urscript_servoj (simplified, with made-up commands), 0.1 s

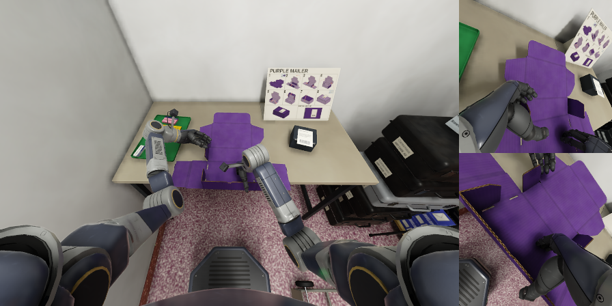R joints -1 19 -26 95 4 -95 14, 434 -60 836, -31 -9 -95, 92 22 -32, 96, tips 15 -9 123, 21 106 124, 4 106 125, -13 106 122, -28 103 103. L joints -1 43 26 54 36 -89 12, 599 109 907, -28 -86 -42, -89 8 44, 70, tips 15 -4 124, 21 -89 126, 4 -90 126, -12 -90 122, -27 -90 109. Torso joints 605. Base. Head 0 52. Camera 106 1 1459, 62 0 -79, 0 -100 0
right: servoj([-0.0212, 0.3356, -0.4512, 1.6622, 0.0639, -1.6530, 0.2441])
right: rq_move(0)
right: set_thumb([0.015, -0.009, 0.123])
right: set_index([0.021, 0.106, 0.124])
right: set_middle([0.004, 0.106, 0.125])
right: set_ring([-0.013, 0.106, 0.122])
right: set_little([-0.028, 0.103, 0.103])
left: servoj([-0.0207, 0.7464, 0.4485, 0.9496, 0.6220, -1.5620, 0.2161])
left: rq_move(70)
left: set_thumb([0.015, -0.004, 0.124])
left: set_index([0.021, -0.089, 0.126])
left: set_middle([0.004, -0.090, 0.126])
left: set_ring([-0.012, -0.090, 0.122])
left: set_little([-0.027, -0.090, 0.109])
set_torso([0.605])
set_base([0.000, 0.000, 0.0000])
set_head([-0.0005, 0.9075])

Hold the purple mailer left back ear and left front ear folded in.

right: servoj([-0.0221, 0.3436, -0.4464, 1.6154, 0.0901, -1.6737, 0.2373])
right: set_thumb([0.016, -0.007, 0.124])
right: set_index([0.021, 0.106, 0.125])
right: set_middle([0.004, 0.108, 0.127])
right: set_little([-0.028, 0.104, 0.103])
left: servoj([-0.0545, 0.7257, 0.4478, 0.9705, 0.6256, -1.5395, 0.2348])
left: set_thumb([0.015, -0.005, 0.124])
left: set_little([-0.028, -0.091, 0.109])
set_head([0.0008, 0.9068])
